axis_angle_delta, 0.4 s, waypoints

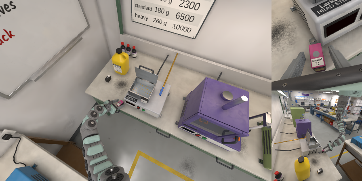R 540 307 43, 69 -24 -68, -32 -95 1, 62. Camera 278 28 945, 42 21 -88, 44 -90 0

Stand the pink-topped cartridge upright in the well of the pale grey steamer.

position: 0.4 -0.1 -0.8; rotation: 0.47 0.09 0.88 0.6; gripper: 1.7
